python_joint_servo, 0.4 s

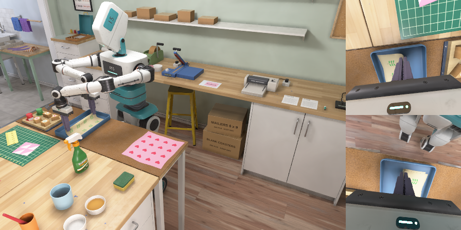R joints 91 27 -96 125 -92 85 86, 312 -63 930, 0 0 -100, -22 97 0, 3. L joints 95 0 -105 56 -77 81 68, 544 -11 930, 0 0 -100, 22 -97 0, 3. Torso joints 386. Base. Camera 1173 1419 1837, -66 -56 -50, -64 76 -2
right.servo_j([1.594, 0.463, -1.670, 2.185, -1.607, 1.485, 1.495])
right.gripper.move(0.003)
left.servo_j([1.667, -0.005, -1.841, 0.986, -1.336, 1.406, 1.182])
left.gripper.move(0.003)
torso.move(0.386)
base.move(0.000, 0.000, 0.000)

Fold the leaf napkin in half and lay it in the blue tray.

right.servo_j([1.553, 0.547, -1.720, 2.207, -1.679, 1.453, 1.441])
right.gripper.move(0.005)
left.servo_j([1.609, -0.104, -1.852, 0.848, -1.352, 1.383, 1.151])
left.gripper.move(0.005)
